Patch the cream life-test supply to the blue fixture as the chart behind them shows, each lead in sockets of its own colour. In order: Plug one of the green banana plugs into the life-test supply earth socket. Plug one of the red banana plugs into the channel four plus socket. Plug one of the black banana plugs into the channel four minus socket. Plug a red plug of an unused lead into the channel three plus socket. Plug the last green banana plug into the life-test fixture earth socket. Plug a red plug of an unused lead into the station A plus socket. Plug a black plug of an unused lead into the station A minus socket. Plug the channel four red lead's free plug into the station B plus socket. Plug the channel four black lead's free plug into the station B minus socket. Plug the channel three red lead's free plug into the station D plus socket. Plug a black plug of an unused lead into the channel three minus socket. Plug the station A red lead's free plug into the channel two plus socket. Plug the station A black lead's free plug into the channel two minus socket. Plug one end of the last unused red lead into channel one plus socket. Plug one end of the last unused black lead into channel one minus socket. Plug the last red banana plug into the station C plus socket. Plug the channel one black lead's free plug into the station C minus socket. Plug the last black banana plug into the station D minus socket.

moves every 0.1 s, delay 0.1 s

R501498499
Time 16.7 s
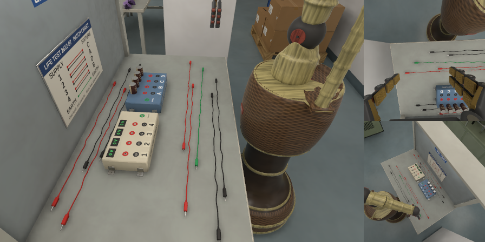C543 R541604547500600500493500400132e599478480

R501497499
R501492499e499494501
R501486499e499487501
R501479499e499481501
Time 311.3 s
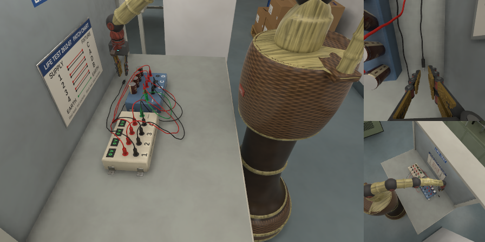C543 R418666531494599510401493510022e506542489

R500512482500499500500
R500519481
R499519488500499501500
R502517494
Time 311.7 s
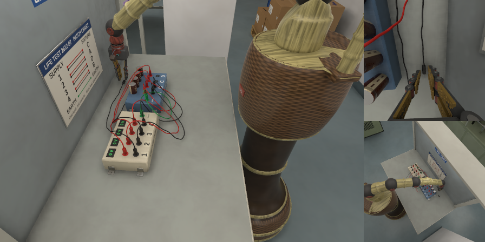C543 R418670527494599509401494509022e505545487

R502511498
R502503500
R502501499
hold
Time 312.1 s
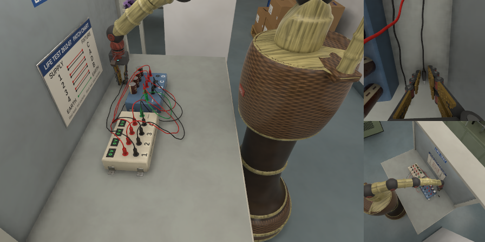C543 R417676525494599509401493508022e504550486

R502501499
hold
hold
R502501499500500500478
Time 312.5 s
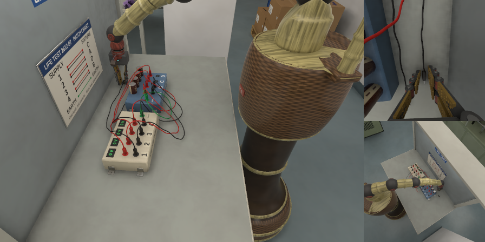C543 R417676525494599509401493508023e504550486

hold
hold
hold
hold
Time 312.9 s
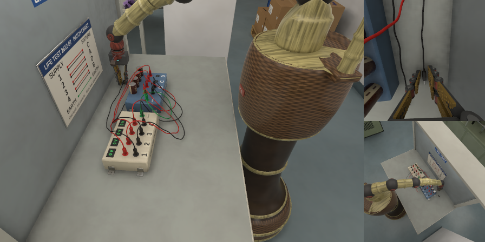C543 R417676525495599509401494508019e504551487

hold
hold
hold
hold
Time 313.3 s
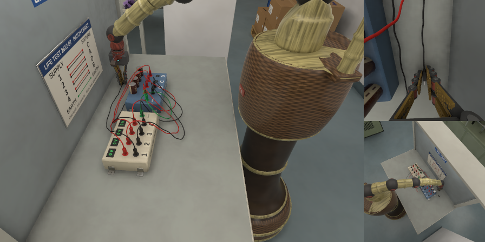C543 R417677525494599509401494508012e504551486

hold
hold
hold
R502490499
R502479499
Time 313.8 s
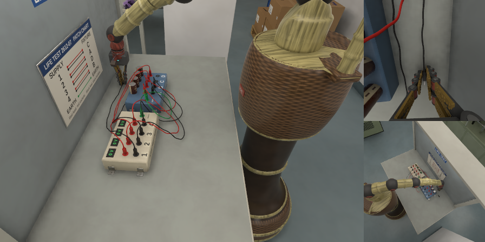C543 R417677525494599509401493508011e504551486

R503465499
R505456499
R507449499
R511446498
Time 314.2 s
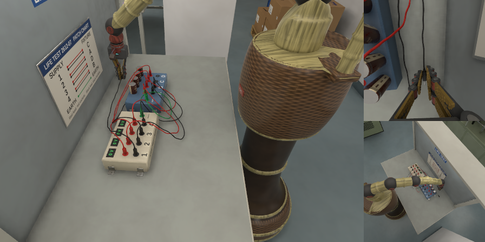C543 R417668524493599509401492508011e505537486

R517447497499500500500
R523450496498501501500
R527460495494504504500
R528470494489507507500
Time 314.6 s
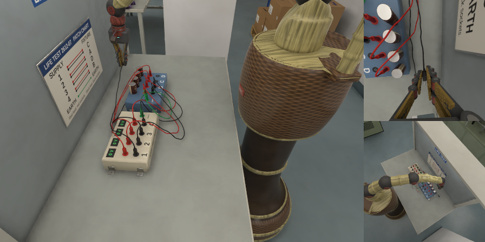C543 R422647524492599509401491508011e510514486

R529479495486509509500
R528483495485509510500
R528487494485509510500
R527489493486509510500
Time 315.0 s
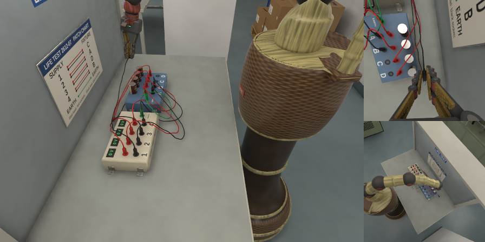C543 R435635522479598493404481522011e522498490

R527490493486509510500
R526490494486508510500
R526491494486508510500
R525492494486509510500
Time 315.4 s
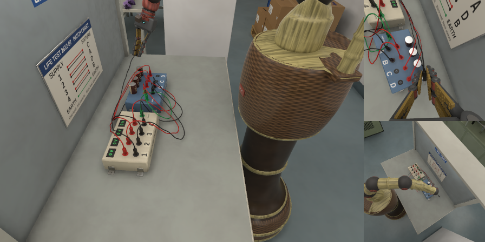C543 R446631520463591478412474538011e533492495

R525493494486509510500
R525494494487508510500
R524494494487508510500
R524494494486509510500
